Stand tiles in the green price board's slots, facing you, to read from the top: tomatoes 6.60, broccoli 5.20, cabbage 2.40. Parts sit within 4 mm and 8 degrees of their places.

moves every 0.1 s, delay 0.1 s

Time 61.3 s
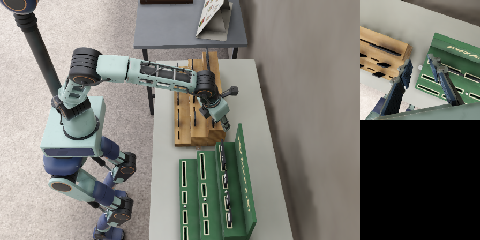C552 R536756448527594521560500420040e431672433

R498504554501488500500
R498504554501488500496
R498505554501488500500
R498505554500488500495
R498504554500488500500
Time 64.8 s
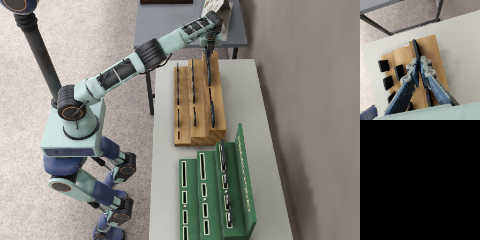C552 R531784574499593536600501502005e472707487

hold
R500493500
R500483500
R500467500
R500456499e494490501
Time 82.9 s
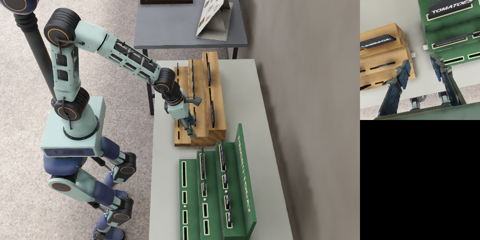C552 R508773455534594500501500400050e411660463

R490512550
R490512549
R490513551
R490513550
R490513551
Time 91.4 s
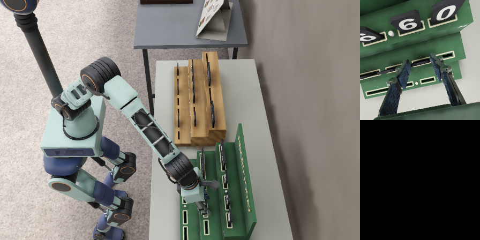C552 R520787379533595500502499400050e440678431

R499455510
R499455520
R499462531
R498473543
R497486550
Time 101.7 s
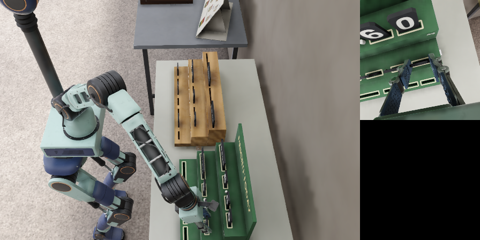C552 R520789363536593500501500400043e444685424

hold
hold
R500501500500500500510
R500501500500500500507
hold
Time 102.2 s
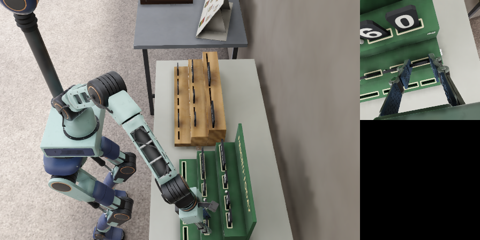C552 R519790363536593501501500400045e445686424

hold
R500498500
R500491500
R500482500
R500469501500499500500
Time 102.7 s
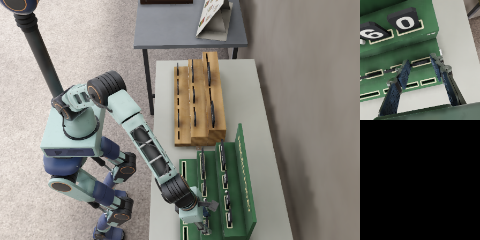C552 R520788363536593500501500400050e444685424

R500458503e494488512
R501452509500497500500
R502451517500494500497
R503458528500490501500
R504468539500486501497
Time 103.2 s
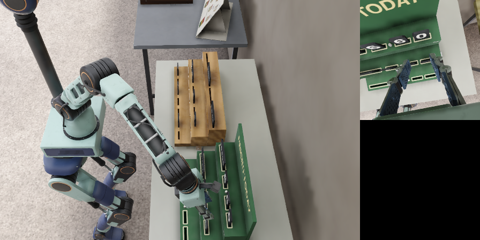C552 R520764368536593503507500400047e440678430

R506480546500483501500
R506491549500482501500
R505500549500482501500
R505504549500482500496
R505505547500481500500
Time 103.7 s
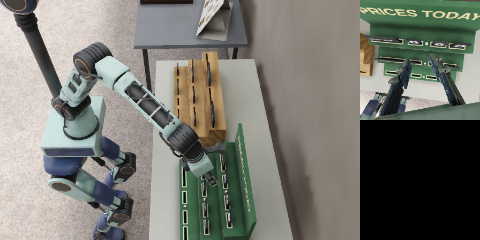C552 R523757394532594513539499408044e435672439

R505505547500481501500
R505505546500482501500
R505504546500482501496
R505504546499482501500
R505505546499482500500
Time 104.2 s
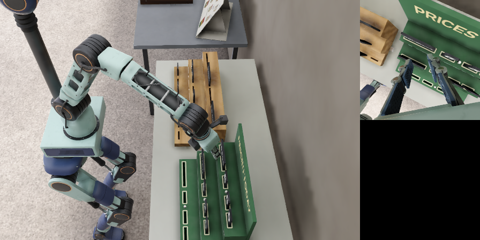C552 R526760420525594522568499427037e434670445

R505505546500482500500
R505505545500481501496
R505505546500481501500
R505505546500482501500
R505505547500482500497
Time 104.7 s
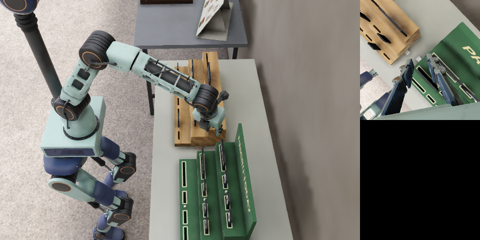C552 R529763445515595528589499455033e437670450

R506505547500482500495
R505506548500482501500
R505508549500482501500e515508514
R505510547500483500500
R505512542500485500500
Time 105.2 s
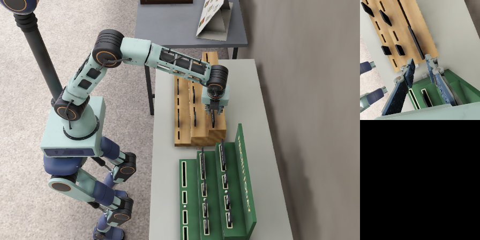C552 R532766471503595530599500488028e444674456

R503513529500490500500
R502511515500495500500
R500507505
hold
R500500500
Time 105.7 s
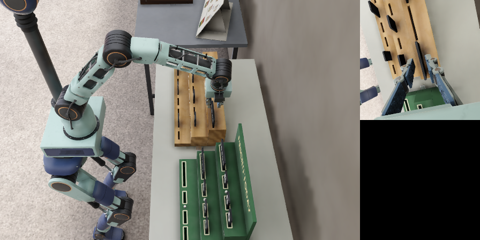C552 R533772482499595530600501502028e450677459

hold
R500501500500500500497
R500507501
R500515501500500499495
R500520501
R500520501500500500497
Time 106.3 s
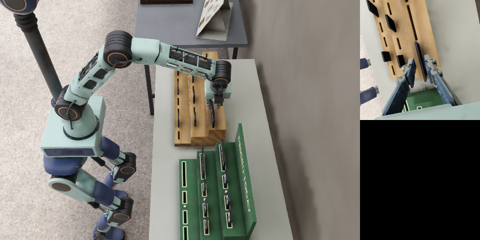C552 R533775483499595530600500502021e451678459

R500518500
R500515500500500500482
R499509500
R500504500
hold
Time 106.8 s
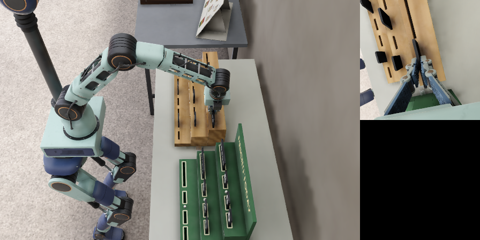C552 R533783483499595530600500502005e453680459

hold
R500494500
R499484499
R497470496
R495463490
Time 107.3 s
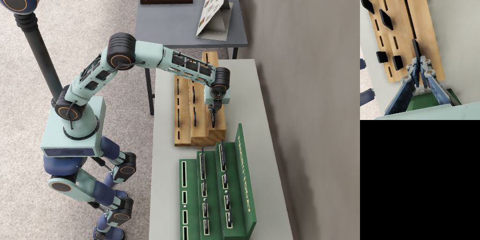C552 R533780483499595530600500502004e452679459

R489466478
R481474465500500500500
R477486457
R476496456
R476503456
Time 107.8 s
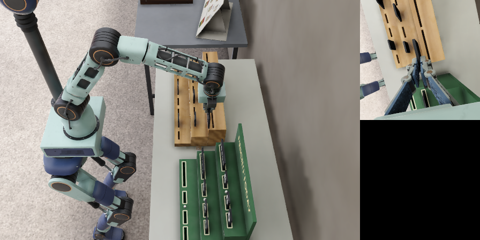C552 R525765468500595530600499501004e441672455

R476506455
R476508454
R476510455
R477514457
R478520460
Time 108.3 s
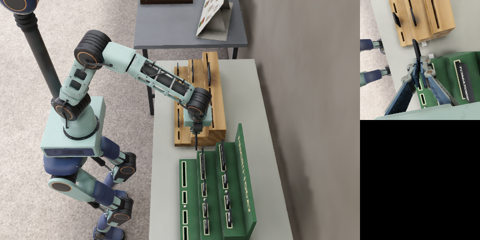C552 R511769444500595531600499501004e434669448

R481530464
R485536470
R489540479
R493539487e513510490
R497531494e512508495
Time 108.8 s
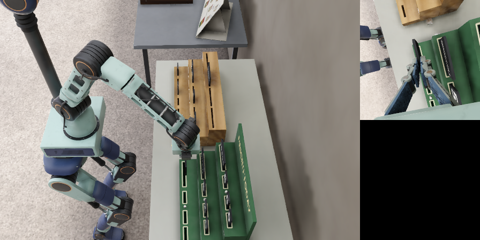C552 R502785426500595531600500502004e436672439

R499519499
R499509500
hold
hold
hold
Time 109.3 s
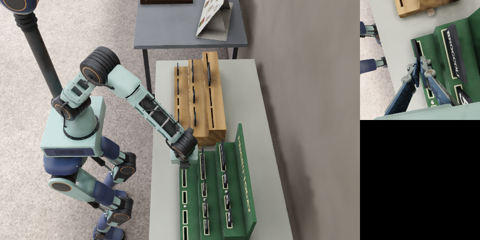C552 R501795425500595530600500502004e440675437

hold
R500506501
R500511502
R500513502
R500512501
R500513500
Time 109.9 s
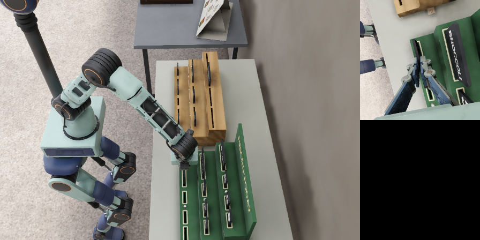C552 R501799425500595530600500502004e441676437

R500512500
R500511500
R500509500
R500506500
R500502500
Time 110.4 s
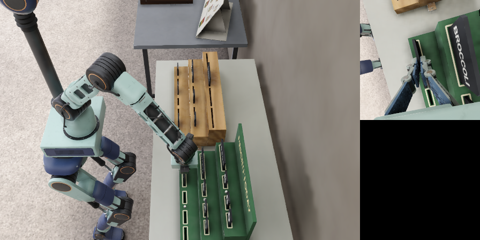C552 R501805425500595530600500502004e444679435

hold
hold
R500501500500500500514
hold
R500500500
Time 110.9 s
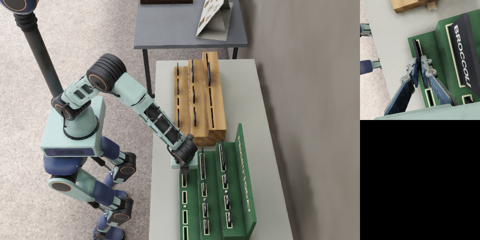C552 R501806425500595530600500501013e444679434

hold
R500495500
R500487500
R500475503500501500500
R501464509500503500500
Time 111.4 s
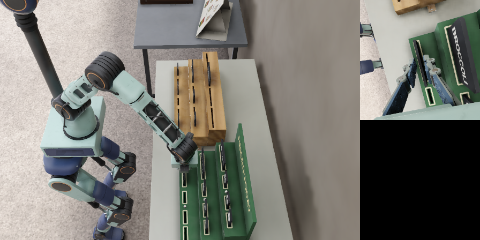C552 R501802425500595530600500501020e443678435

R501461522501506500503
R502466536501510500500
R503477546500513500506
R504486552500515500500
R504492554501516500500
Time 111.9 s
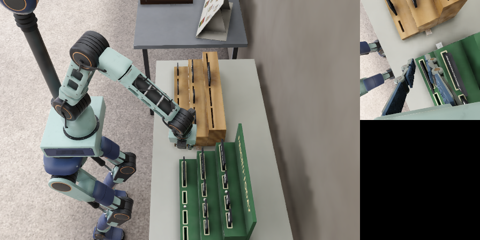C552 R502785443506595530599499484026e432668446

R504496554501516500503
R504498554501516500505
R504498555501517500500
R504498554501517499503
R503498554501518499500
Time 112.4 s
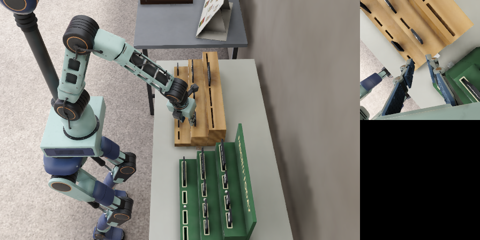C552 R505783473515595527589499454033e425663459

R503498555501518500503
R504498554501517500500
R504498555501518500500
R504498555501518500503
R504498554501518499506
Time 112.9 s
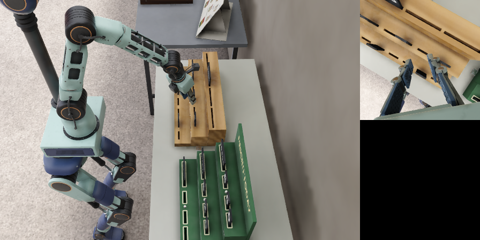C552 R507782503524595521569499427039e422662469

R504498554501518499500
R503498555501518500500
R504499554501518500500
R504499555501518500505
R503498554501517499500
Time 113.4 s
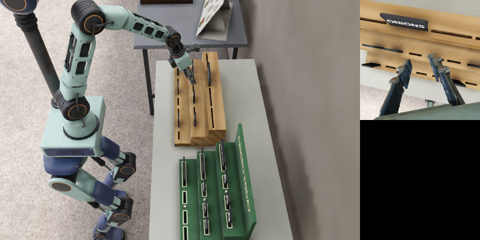C552 R509781533530595512541499409045e425665484

R503499553501517499500e502516541
R504500554501517499503
R504502552501515499505
R503504549501514500500
R502508539501512500500
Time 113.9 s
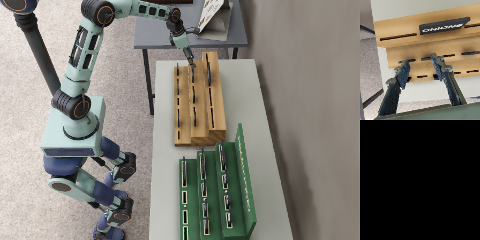C552 R511781562533594503511499401053e427675506

R502511524500507499500
R501509511500503499500
hold
R500500500
hold
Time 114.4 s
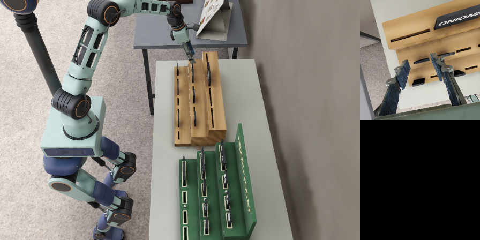C552 R512785572534594499501499400053e429683517

hold
R501507500501500500500
R502514499
R502519499501499501500
R501519499
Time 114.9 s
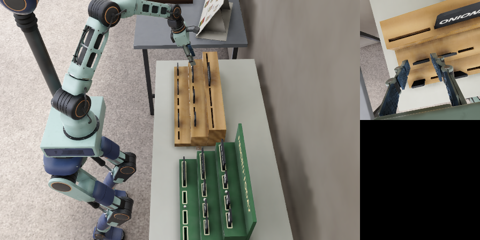C552 R512789571534594500501500400053e430684517

R500517499500500500500
R499515500500500500484
R500509501
R501503500
hold
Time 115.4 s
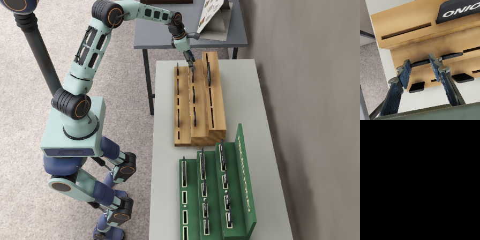C552 R512796571533594501502500400043e432687519

hold
hold
R500501500500500500493
R500501500500500500504
hold
hold
